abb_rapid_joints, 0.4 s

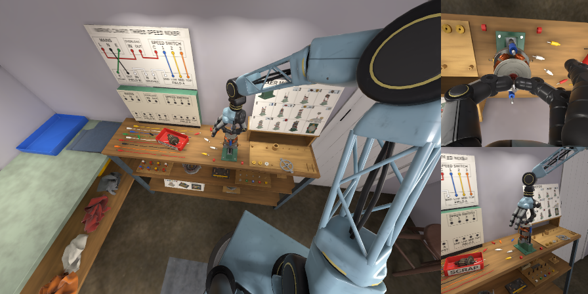R joints -18 32 37 103 -20 51 -51, 507 480 187, -3 6 -100, -41 91 7, 2, tips 0 -15 157, 30 95 176, 0 10 160, -30 95 177. Torso joints 531. Camera 14 242 807, 50 31 -81, 53 -85 0
MoveAbsJ [-17.9,31.5,37.4,103.3,-19.8,50.7,-51.0], vmax, fine, tool0;
g_MoveTo 1.6;
Set_thumb [0.0,-15.1,157.5];
Set_index [30.3,94.9,175.7];
Set_middle [0.0,9.8,159.7];
Set_ring [-30.3,94.6,176.6];
Set_torso [531.3];

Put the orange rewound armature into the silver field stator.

MoveAbsJ [-18.0,31.8,37.1,103.6,-20.1,50.1,-50.9], vmax, fine, tool0;
g_MoveTo 0.0;
Set_thumb [0.0,-6.1,153.4];
Set_index [30.3,94.9,176.7];
Set_middle [0.0,-7.2,148.7];
Set_ring [-30.3,94.5,176.7];
